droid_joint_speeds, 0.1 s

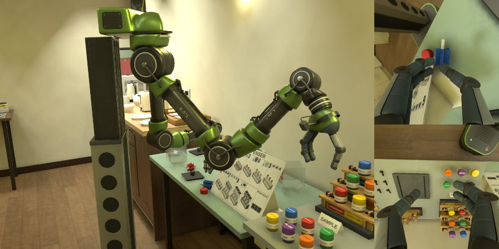R joints 23 33 106 -25 -105 -154, 564 -471 1160, 0 1 -100, -45 89 1, 65, tips 0 -41 145, 12 40 146, -12 40 146. L joints 33 -6 102 -3 -86 -161, 335 368 836, -31 -39 -87, 52 69 -50, 9, tips 0 13 145, 12 -12 146, -12 -13 147. Torso joints 704. Base. Camera 124 -1396 1494, 5 97 -22, 100 -6 -4

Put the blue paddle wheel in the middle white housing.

[0.00, 0.00, 0.00, 0.00, 0.00, 0.00, 0.49, 0.000, 0.000, 0.000, 0.000, 0.000, 0.000, 0.000, 0.000, 0.000, 0.01, 0.01, -0.02, 0.00, 0.01, -0.01, 0.93, 0.000, 0.000, 0.000, 0.000, 0.000, 0.000, 0.000, 0.000, 0.000, 0.000, 0.000, 0.000, 0.00]
